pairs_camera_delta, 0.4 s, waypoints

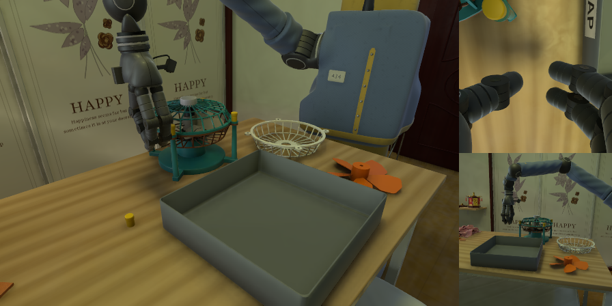R -171 -35 624, 7 92 39, 61 27 -74, 25, tips 0 -25 176, 15 23 178, -15 23 178. Base. Camera 384, -1 -90 -43

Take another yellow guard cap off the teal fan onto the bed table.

position x=+24 y=-63 z=+42 rotation rx=+0.7 ry=-16.9 rz=-8.8 grip=+1 thumb thumb_x=+0 thumb_y=+0 thumb_z=+0 index index_x=+0 index_y=+0 index_z=+0 middle middle_x=+0 middle_y=+0 middle_z=+0 | base forward=+0 left=+0 turn_left=+0.0
